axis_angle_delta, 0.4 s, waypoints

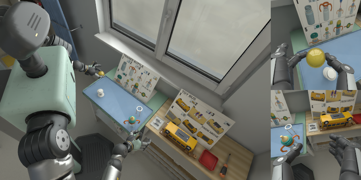R 451 -128 211, 68 40 -62, 51 -86 -1, 76, tips 0 -48 145, 23 46 146, 0 46 147, -23 46 147. L 258 491 196, 72 17 -67, 18 -98 -5, 44, tips 0 32 145, 23 -82 144, 0 -30 146, -23 -79 144. Base. Camera 267 -426 1139, 20 58 -79, 97 -24 7

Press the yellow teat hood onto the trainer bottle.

right position: 0.0 0.0 0.0; gripper: 7.7; thumb: 0.0 0.0 0.0; middle: 0.0 0.0 0.0; ring: 0.0 0.0 0.0
left position: 5.9 -15.1 1.3; rotation: -0.02 -0.03 -1.00 13.9; gripper: 3.0; thumb: 0.0 -1.9 -0.5; index: 0.0 0.0 0.0; middle: 0.0 2.9 -1.0; ring: 0.0 0.0 0.0
base: 0.0 0.0 0.0
